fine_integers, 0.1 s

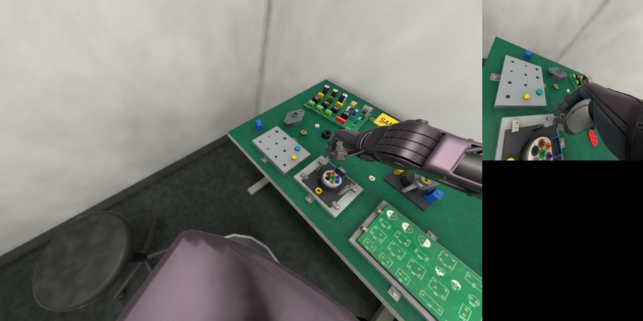R 467 -53 879, 4 2 -100, 89 45 4, 3, tips 13 30 104, 20 43 105, 5 49 105, -8 35 50, -18 34 45. Base. Camera 111 34 1254, 47 28 -84, 51 -86 0
46715,-5321,87932,16279,26562,572,345,1261,2998,10405,1979,4335,10525,527,4870,10486,-807,3549,4963,-1828,3422,4513,0,0,0

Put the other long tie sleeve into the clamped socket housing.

46731,-5326,87493,16271,26563,576,0,1294,3574,10226,1979,4235,10525,513,4485,10309,-808,3551,4965,-1760,3442,4488,-1,-1,2
